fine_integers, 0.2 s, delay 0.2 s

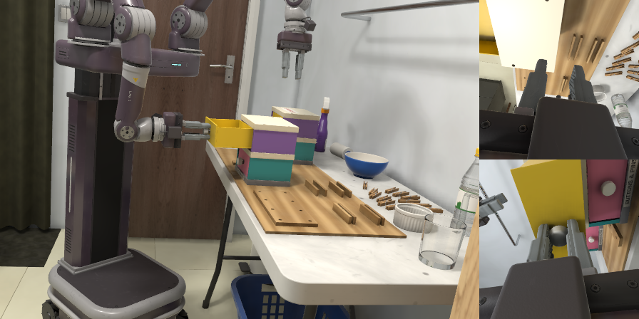R 399 -11 880, 51 86 2, 1 1 -100, 21. L 510 218 1065, 14 -10 -98, 61 79 1, 30. Base. Camera 1343 -950 1124, -63 74 -23, 74 67 11
39855,-1121,88012,-15127,4156,-4272,2125,50961,21841,106473,9594,28109,-784,2991,0,0,0

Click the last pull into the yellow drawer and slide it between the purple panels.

40768,1052,88001,-14983,4532,-4636,69,50945,21836,106480,9591,28104,-796,2991,-2,9,0
